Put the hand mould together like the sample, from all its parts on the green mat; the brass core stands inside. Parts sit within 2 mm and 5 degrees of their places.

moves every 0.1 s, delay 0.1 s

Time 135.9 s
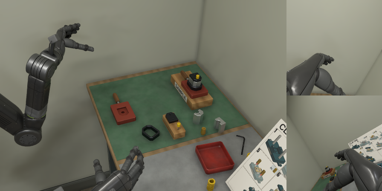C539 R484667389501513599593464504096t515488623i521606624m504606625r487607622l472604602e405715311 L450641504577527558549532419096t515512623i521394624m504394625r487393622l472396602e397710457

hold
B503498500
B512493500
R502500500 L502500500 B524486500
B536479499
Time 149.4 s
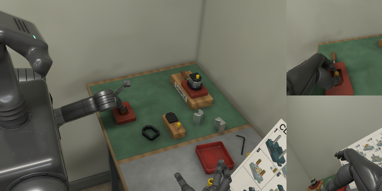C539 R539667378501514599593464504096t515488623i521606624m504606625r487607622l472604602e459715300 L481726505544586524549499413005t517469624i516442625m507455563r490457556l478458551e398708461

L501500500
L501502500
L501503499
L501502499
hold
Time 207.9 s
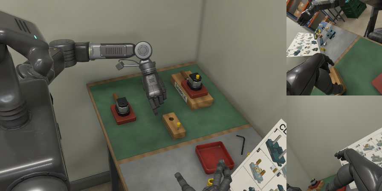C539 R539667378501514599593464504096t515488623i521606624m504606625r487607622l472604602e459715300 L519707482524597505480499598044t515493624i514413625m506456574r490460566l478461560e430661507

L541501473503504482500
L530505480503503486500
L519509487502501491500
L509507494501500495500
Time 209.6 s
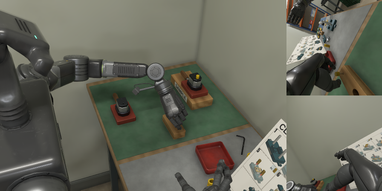C539 R539667378501514599593464504096t515488623i521606624m504606625r487607622l472604602e459715300 L538720475544589507485500599018t515477624i515431625m506456574r490460566l478461560e440672500

hold
hold
Lt500497500i500503500
Lt500495500i500505500
Lt500495500i500505500
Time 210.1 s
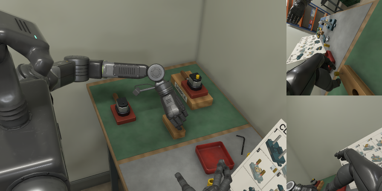C539 R539667378501514599593464504096t515488623i521606624m504606625r487607622l472604602e459715300 L538720474544589507485500599017t515475625i515431626m506456574r490460566l478461560e440672500

Lt500495500i500505500
Lt500495500i500505500
Lt499495500i500506500
Lt500495500i501506500
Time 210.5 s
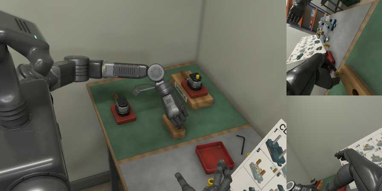C539 R539667378501514599593464504096t515488623i521606624m504606625r487607622l472604602e459715300 L538720474544589507485500599006t515468625i515439626m506456574r490460566l478461560e440672500

Lt500495500i501506500
Lt500499499i500502499
Lt501495498i501506498m500500499r500500499l500500499
Lt501490496i501510496m500500497r500500497l501500497
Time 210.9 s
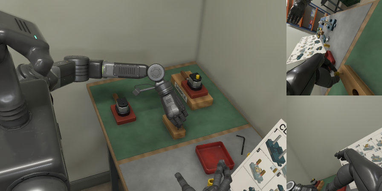C539 R539667378501514599593464504096t515488623i521606624m504606625r487607622l472604602e459715300 L538720474544589507485500599003t515467625i516441626m506456574r490460566l478461560e440672500

Lt501488496i502511496
Lm500500497r500500497l501499497
Lm500500497r500500497l501499497
Lm500500497
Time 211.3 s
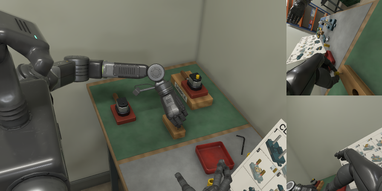C539 R539667378501514599593464504096t515488623i521606624m504606625r487607622l472604602e459715300 L538720474544589507485500599002t515466624i516442625m506456571r490460562l479460556e440672500

Lm500500497r500500497l500500498
hold
L500498500m500500497r499499497l500500498
L500492500
L500485500t501489497m500500497l500499498
L500482499
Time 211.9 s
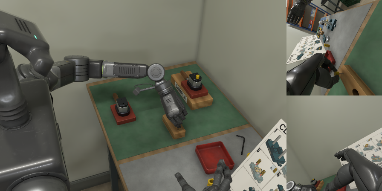C539 R539667378501514599593464504096t515488623i521606624m504606625r487607622l472604602e459715300 L538718475544589507485500599002t515466624i516442625m507456566r490459558l479460552e440671501

L500481499m500499498r500499499l500499499
L500477500e500489504
L496474501e497486506
L482474507499500501500m500500499r500499499l500499499
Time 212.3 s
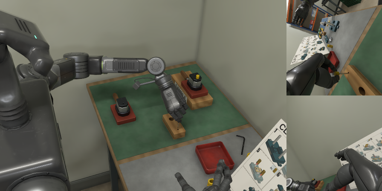C539 R539667378501514599593464504096t515488623i521606624m504606625r487607622l472604602e459715300 L538711475544589507485500599002t515466624i516442625m507455563r490458557l478459551e440668502

L465477515
L451482522
L445488525
L443491525
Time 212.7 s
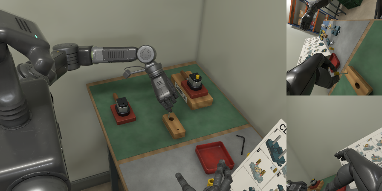C539 R539667378501514599593464504096t515488623i521606624m504606625r487607622l472604602e459715300 L523701482544590507484500599002t515466624i516442625m507455563r490457556l478458551e422658508

L444491525
L444491525500500500500
L445491525
L448491524
